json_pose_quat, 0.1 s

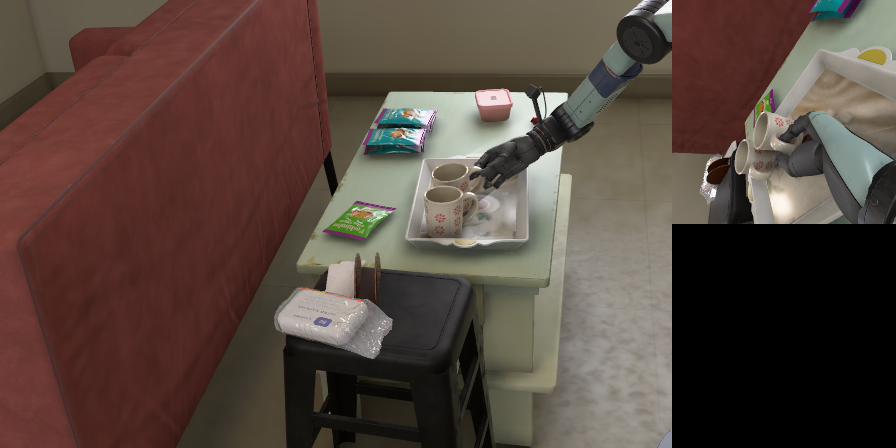R 601 -319 532, 35 93 -12, 82 -37 -45, 34, tips 20 43 123, 22 60 127, 4 124 122, -12 50 118, -19 39 93. Camera 390 1440 1409, 26 -84 -48, -96 -25 -9
{"arm": {"position": [0.601, -0.319, 0.532], "rotation": [0.492, -0.697, -0.271, -0.445], "gripper": 0.034, "thumb": [0.020, 0.043, 0.123], "index": [0.022, 0.060, 0.127], "middle": [0.004, 0.124, 0.122], "ring": [-0.012, 0.050, 0.118], "little": [-0.019, 0.039, 0.093]}}

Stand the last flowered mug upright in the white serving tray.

{"arm": {"position": [0.600, -0.318, 0.522], "rotation": [0.494, -0.698, -0.268, -0.445], "gripper": 0.019, "thumb": [0.021, 0.052, 0.121], "index": [0.021, 0.055, 0.125], "ring": [-0.011, 0.047, 0.115], "little": [-0.020, 0.039, 0.094]}}
